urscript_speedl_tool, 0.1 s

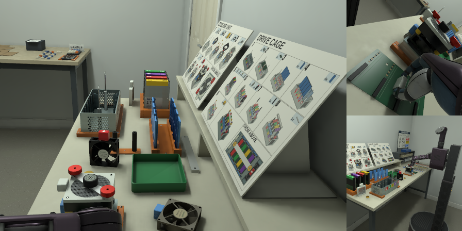R -107 436 347, 0 100 0, -22 0 97, 17, tips 13 18 105, 13 59 106, 5 37 63, -8 34 55, -18 33 50. Base. Camera 458, 2 37 93, 100 -6 0

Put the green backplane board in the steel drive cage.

speedl(in_tool([0.000, 0.000, 0.000, 0.00, 0.00, 0.00]), a=5)
rq_move(255)
set_thumb([0.000, 0.000, 0.000])
set_index([0.000, -0.024, 0.001])
set_middle([0.000, 0.000, 0.000])
set_ring([0.000, 0.000, 0.000])
set_little([0.000, 0.000, 0.000])
set_base([0.000, 0.000, 0.00])
